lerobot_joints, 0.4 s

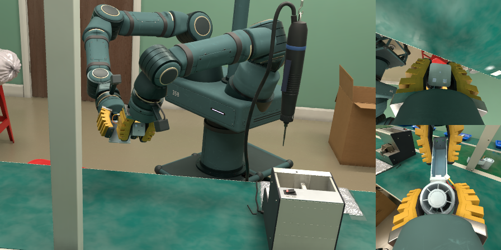R joints 7 78 46 75 15 13 73, 664 223 125, 26 91 -33, 96 -20 22, 51. L joints 34 59 50 54 141 -80 73, 688 304 154, 3 -38 -92, 93 -33 16, 27. Torso joints 7. Camera 1327 1143 615, -64 -67 -38, -74 67 7
{"right_j1.pos": 7.0, "right_j2.pos": 77.9, "right_j3.pos": 46.4, "right_j4.pos": 75.4, "right_j5.pos": 15.0, "right_j6.pos": 12.9, "right_j7.pos": 72.6, "right_grip.pos": 59, "left_j1.pos": 34.2, "left_j2.pos": 59.3, "left_j3.pos": 50.0, "left_j4.pos": 53.6, "left_j5.pos": 140.5, "left_j6.pos": -80.1, "left_j7.pos": 72.5, "left_grip.pos": 31, "t1.pos": 7.4}

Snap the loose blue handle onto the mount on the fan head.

{"right_j1.pos": 6.6, "right_j2.pos": 77.9, "right_j3.pos": 46.2, "right_j4.pos": 75.2, "right_j5.pos": 15.0, "right_j6.pos": 12.9, "right_j7.pos": 72.7, "right_grip.pos": 48, "left_j1.pos": 34.2, "left_j2.pos": 59.2, "left_j3.pos": 49.8, "left_j4.pos": 54.3, "left_j5.pos": 140.4, "left_j6.pos": -79.7, "left_j7.pos": 73.1, "left_grip.pos": 6, "t1.pos": 7.4}
